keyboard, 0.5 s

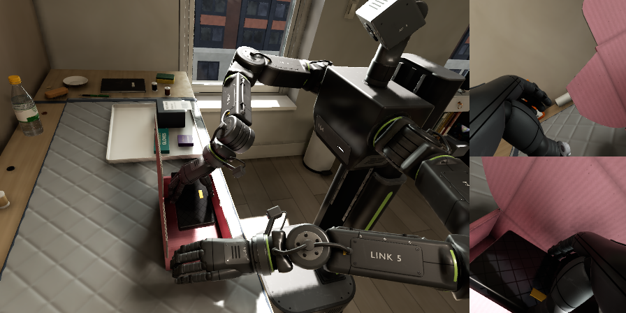R -43 523 500, 0 100 0, -96 0 -27, 81, tips 12 -11 103, 18 88 104, 3 88 106, -11 88 103, -24 83 89. L -15 456 276, -55 82 14, 82 51 24, 53, tips 12 -6 105, 18 -72 105, 3 -72 105, -10 -73 102, -23 -74 92. Base. Camera 644, 8 60 79, 99 -13 0

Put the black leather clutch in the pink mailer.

R> a2 f62 k5 l1 x8 thumb 0 -10 -2 index 0 5 -1 middle -1 3 -1 ring 1 0 -1
